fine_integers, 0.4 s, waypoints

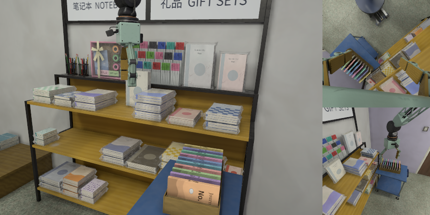R 714 208 438, 0 0 -100, 0 100 0, 176. Base. Camera 543 -752 590, 31 92 -26, 95 -31 4
71420,20800,43753,-10,31408,-34,17592,0,0,0

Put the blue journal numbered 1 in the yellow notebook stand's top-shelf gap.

74897,18358,41363,1504,31374,-43,13592,-3,-4,3
